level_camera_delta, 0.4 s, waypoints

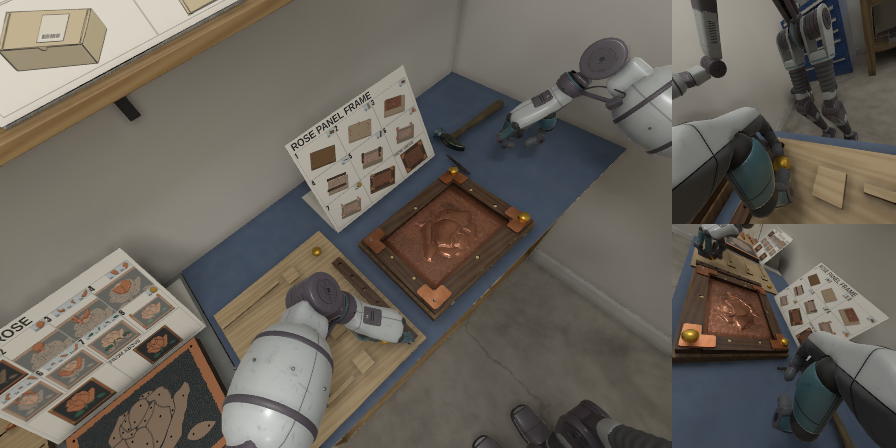R 396 702 643, -1 100 0, -100 -1 1, 11, tips 24 36 133, 26 81 135, 8 54 93. L -13 779 159, 5 100 0, -99 5 9, 9, tips 24 -37 133, 26 -79 135, 9 -55 80. Base. Camera 1607, -14 84 53, 99 16 0

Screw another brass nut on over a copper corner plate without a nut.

R500500500500500500501t500500500i500500500m500500500 L500441505500496500491t501494498i501506498m500499499 B500500500
